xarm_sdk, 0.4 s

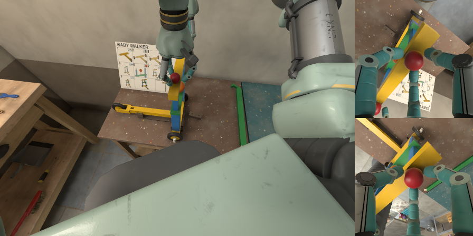R 581 -246 445, 0 0 -100, -29 -96 0, 39, tips 0 -28 147, 24 14 146, -24 14 147. L 399 -142 445, 0 0 -100, -55 83 0, 40, tips 0 28 146, 24 -14 147, -24 -14 147. Base. Camera 91 -27 741, 48 -19 -86, -37 -93 0
right.set_servo_cartesian([581.4, -246.1, 445.1, 179.8, 0.2, -17.1])
right.set_gripper_position(234)
right.move_thumb(0.0, -27.7, 146.5)
right.move_index(23.7, 13.5, 146.0)
right.move_middle(-24.0, 13.6, 147.0)
left.set_servo_cartesian([398.9, -141.7, 445.0, 179.9, -0.1, -146.4])
left.set_gripper_position(237)
left.move_thumb(0.0, 27.9, 146.3)
left.move_index(24.0, -13.7, 146.9)
left.move_middle(-24.3, -13.9, 146.9)
base.move(0.0, 0.0, 0.0)

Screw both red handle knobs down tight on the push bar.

right.set_servo_cartesian([581.6, -245.6, 444.8, 180.0, 0.2, 41.4])
right.set_gripper_position(232)
right.move_thumb(0.0, -27.3, 146.7)
right.move_index(23.2, 13.4, 145.9)
right.move_middle(-23.9, 13.5, 147.0)
left.set_servo_cartesian([398.6, -141.9, 445.1, 179.8, 0.0, -94.1])
left.set_gripper_position(236)
left.move_thumb(0.0, 28.0, 146.2)
left.move_index(23.9, -13.6, 147.0)
left.move_middle(-23.7, -13.6, 146.4)
base.move(0.0, 0.1, 0.0)
